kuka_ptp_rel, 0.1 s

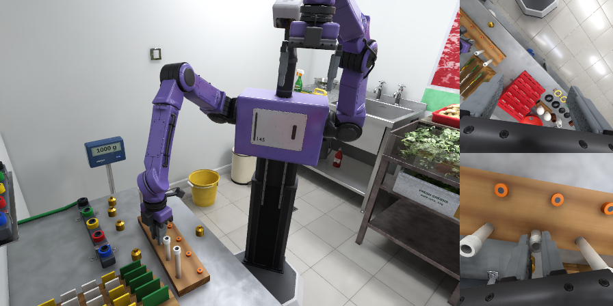R joints 130 15 2 96 -9 -41 37, 518 -305 59, 0 0 -100, 34 94 0, 18. L joints 159 -6 30 45 57 -152 91, 460 74 581, 0 0 -100, 0 100 0, 94. Torso joints 811. Base. Camera 1106 76 704, -87 -23 -44, -28 96 4

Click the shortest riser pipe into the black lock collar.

R: PTP_REL {A1 2.74, A2 1.02, A3 -0.34, A4 0.45, A5 0.21, A6 -2.65, A7 0.30}
R: GRIP(0.5)
L: PTP_REL {A1 0.08, A2 0.01, A3 0.01, A4 0.10, A5 -0.05, A6 0.08, A7 -0.05}
